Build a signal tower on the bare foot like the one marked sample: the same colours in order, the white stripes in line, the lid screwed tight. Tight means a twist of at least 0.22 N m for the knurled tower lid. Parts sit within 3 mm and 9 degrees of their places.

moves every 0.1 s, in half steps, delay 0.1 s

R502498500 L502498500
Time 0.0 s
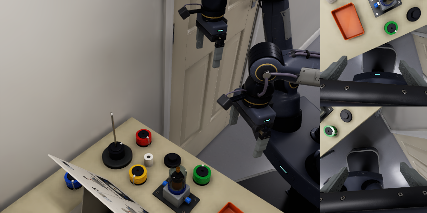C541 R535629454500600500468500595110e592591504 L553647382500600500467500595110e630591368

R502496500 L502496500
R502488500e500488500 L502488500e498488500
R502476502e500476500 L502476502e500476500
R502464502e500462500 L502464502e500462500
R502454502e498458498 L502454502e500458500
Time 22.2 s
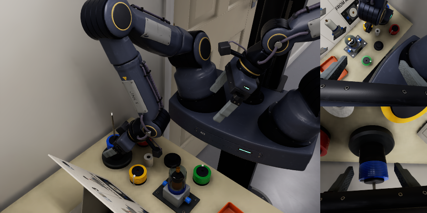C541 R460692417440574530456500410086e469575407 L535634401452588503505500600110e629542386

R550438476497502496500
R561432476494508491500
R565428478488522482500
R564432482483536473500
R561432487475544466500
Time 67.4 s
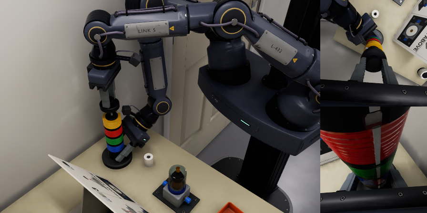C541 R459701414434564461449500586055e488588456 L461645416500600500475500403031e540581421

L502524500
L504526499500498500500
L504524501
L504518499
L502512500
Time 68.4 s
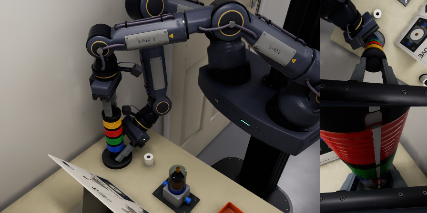C541 R459701414434564461449500586055e488588456 L462653416500600500477500403031e539582421

L502502500500604500500
L502502500500612500500
L502502500500618500500
L502502500500622500500
L502502500500622500500
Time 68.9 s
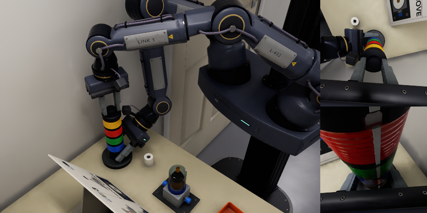C541 R459701414434564461449500586055e488588456 L462653416500600500408500460031e539582418

L502502500500620500500
L502502500500620500500
L502502500502618500500
L502502500500622500500
L502502500500620500500
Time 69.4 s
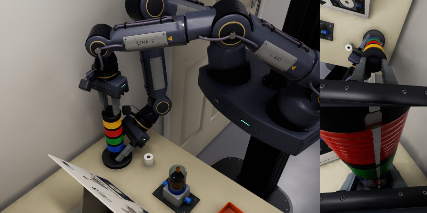C541 R459701414434564461449500586055e488588456 L462654416500600500420500560031e539581414

L502502500500622500500
L502502500500620500500
L502502500500622500500
L502502500500620500500
L502502500500620500500
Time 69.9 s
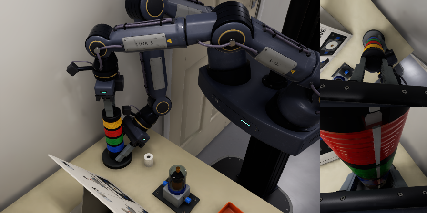C541 R459701414434564461449500586055e488588456 L462654416500600500523500597031e539582409

L502502500500620500500
L502502500500622500500
L502502500500620500500
L502502500500620500500
L502502500500622500500
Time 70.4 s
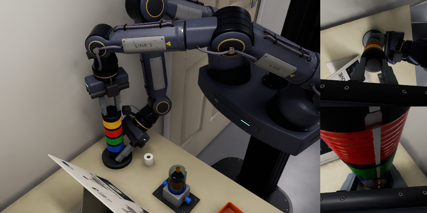C541 R459701414434564461449500586055e488588456 L462654416500600500596500528031e539583405

L502502498500620500500
L502502500500620500500
L502502500500620500500
L502502500500620500500
L502502500500618500500
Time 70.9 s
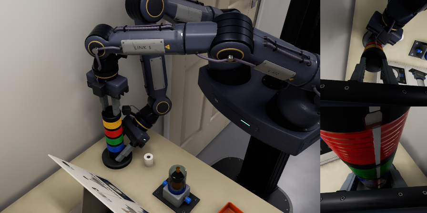C541 R459701414434564461449500586055e488588456 L462654416500600500579500439031e538584402

L502502500500618500500
L502502500500608500500
L502502500500588500500
L502502500500554500500
hold
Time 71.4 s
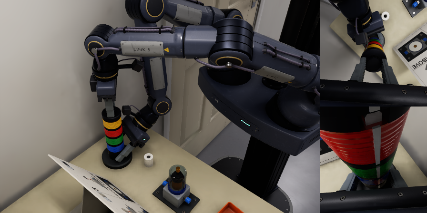C541 R459701414434564461449500586055e488588456 L462654416500600500501500400031e538586399

hold
hold
L502502500500500500512
hold
hold
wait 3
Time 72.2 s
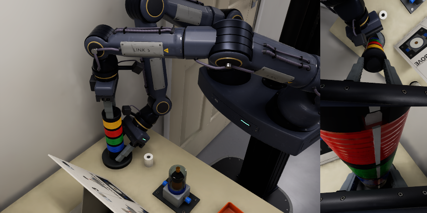C541 R459701414434564461449500586055e488588456 L462654416500600500498500400043e538587399

L502500498500480500500
L502500498500442500500
L504498499500408500500
L504498499500386500500
L504498499500378500500
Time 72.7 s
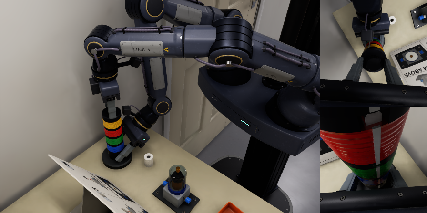C541 R459701414434564461449500586055e488588456 L462654416500600500542500409043e538586400

L502498502500376500500
L504498501498374500500
L502498500498374500500
L502498500500372500500
L502498500500376502500
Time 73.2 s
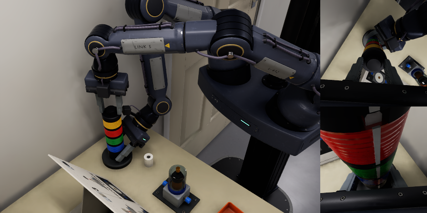C541 R459701414434564461449500586055e488588456 L461654416500600500600500496043e538584403

L504498499500374500500
L504498501500376500500
L504498499500374500500
L504498499500376500500
L502498500500376500500
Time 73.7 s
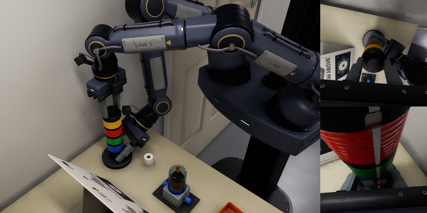C541 R459701414434564461449500586055e488588456 L462654416500600500539500592043e539582408

L502498500500376500500
L504498499500376500500
L504498501500376500500
L504498499500374500500
L502498500500374500500
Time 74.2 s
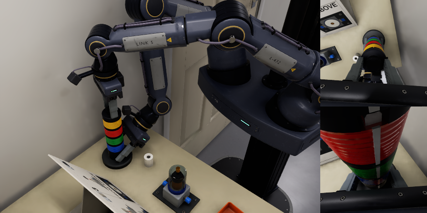C541 R459701414434564461449500586055e488588456 L462654416500600500444500583043e539582412

L502498500500374500500
L502498502500376500500
L504498499500382500500
L504498499500396500500
L504498499500428500500
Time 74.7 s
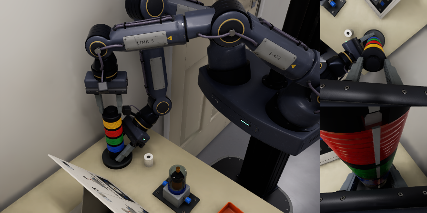C541 R459701414434564461449500586055e488588456 L462653416501600500400501490043e539582416

L502498500498464500500
hold
L502500500500500502500
hold
L504498499
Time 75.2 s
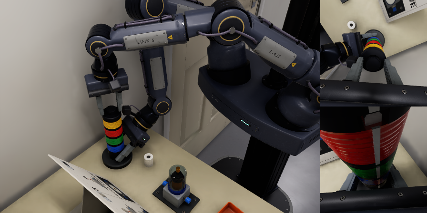C541 R459701414434564461449500586055e488588456 L462654416500600500406500467043e539581417

L504498499500500500500
L502498500500500500460
L502498500500500500460
L502498500500500500460
L504498499500500500464
hold
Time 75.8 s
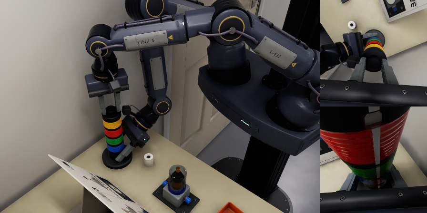C541 R459701414434564461449500586055e488588456 L462654416500600500406501467031e539581417

hold
L502498500500520500500
L502498500500558500500
L502498500500594500500
L502498498500614500500
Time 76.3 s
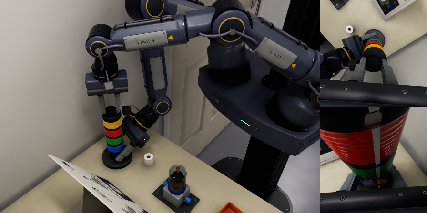C541 R459701414434564461449500586055e488588456 L462654416500600500400501492031e539581416

L502498498500622500500
L502500500500626500500
L502500500500624500500
L502500498500626500500
L502500498500626500500
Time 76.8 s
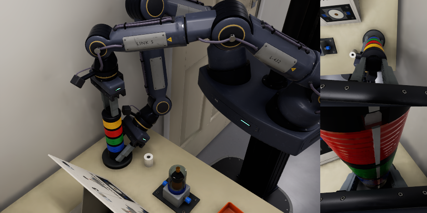C541 R459701414434564461449500586055e488588456 L462654416501600500446500584031e539582412

L502500500500624500500
L502500500500626500500
L502500500500622500500
L500500500500624500500
L500500500500626500500
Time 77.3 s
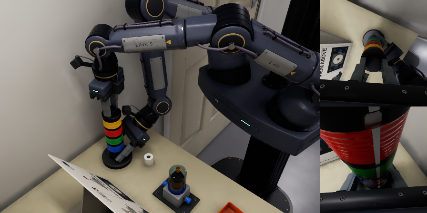C541 R459701414434564461449500586055e488588456 L462654416500600500558500581031e539583407

L500500500500626500500
L502500500502626502500
L502500500502626502500
L502500502500624500500
L500500500500626500500
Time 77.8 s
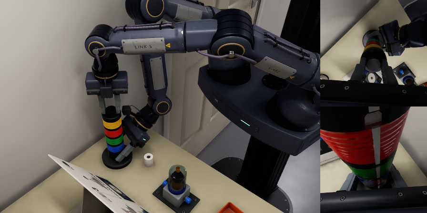C541 R459701414434564461449500586055e488588456 L462654416500600500600500495031e539583404

L502500500500624500500
L502500500500622500500
L502500500500624500500
L502500500500616500500
L502500500500604500500
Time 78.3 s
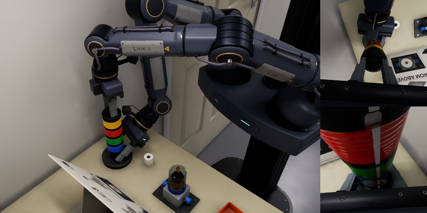C541 R459701414434564461449500586055e488588456 L462654416500600500541500409031e538585400

L502500500500572500500
L502500500500536500500
hold
hold
L502500500500498500512
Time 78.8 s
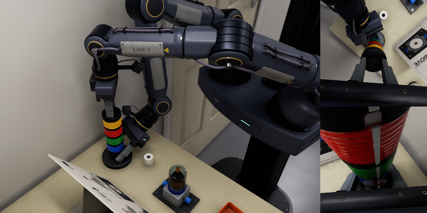C541 R459701414434564461449500586055e488588456 L462654416500600500500500400031e538586399

hold
hold
L502498500500500500500
L502498502500494500500
L502498502500462500500
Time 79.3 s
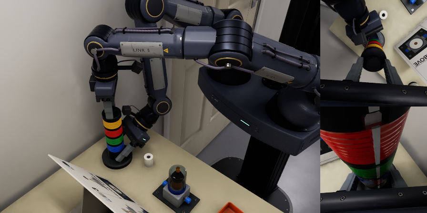C541 R459701414434564461449500586055e488588456 L461654415500600500500500400043e538587399

L504498501500424500500
L504498499500394500500
L504498499500380500500
L502498500500378500500
L502498500500374500500
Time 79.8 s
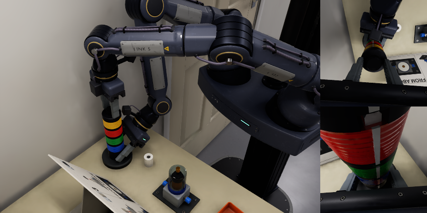C541 R459701414434564461449500586055e488588456 L462654416500600500571500429043e538585401

L502498500500376500500
L502498500500378500500
L504498499498376500500
L504500499498376500500
L502498502500376500500
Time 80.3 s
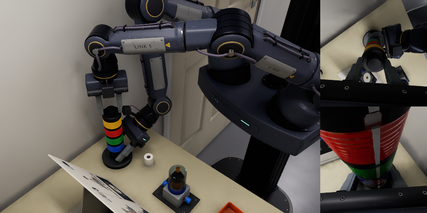C541 R459701414434564461449500586055e488588456 L462654415500600500595500531043e539583404

L502498500500378500500
L504498499500376500500
L504500499500376500500
L504498499500376500500
L502500500500376500500
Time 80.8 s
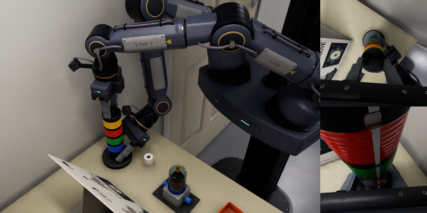C541 R459701414434564461449500586055e488588456 L462654416500600500516500599043e539582409

L502498502500374500500
L502498502500376500500
L504498499500376502500
L504500499500374502500
L504498499500376500500
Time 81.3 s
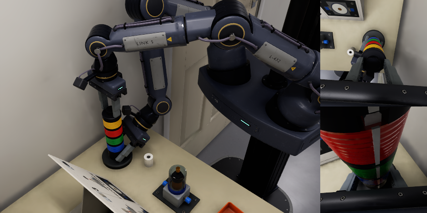C541 R459701414434564461449500586055e488588456 L462654416500600500419500559043e539582413

L502498500500378500500
L502498500500392500500
L502498500500410500500
L502498500500444500500
hold
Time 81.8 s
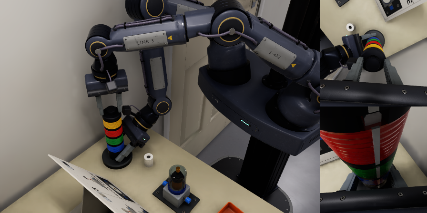C541 R459701414434564461449500586055e488588456 L461654416500600500405500470043e539582417

L504500499
hold
L504498499500500500460
L504498499500500500460
L502498500500500500460
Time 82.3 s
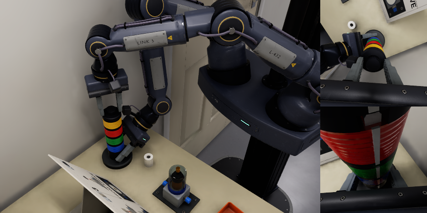C541 R459701414434564461449500586055e488588456 L462654416501600500406501466043e539582417

L502498500500500500460
hold
hold
L502498500500508502500
L502498500500540502500
L500498500500578502500
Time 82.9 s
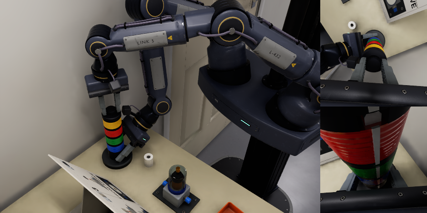C541 R459701414434564461449500586055e488588456 L462654416501600500405501470031e539582417

L500498500500604502500
L500498500500618502500
L502500502500622502500
L502500502500624500500
L502500502500624500500
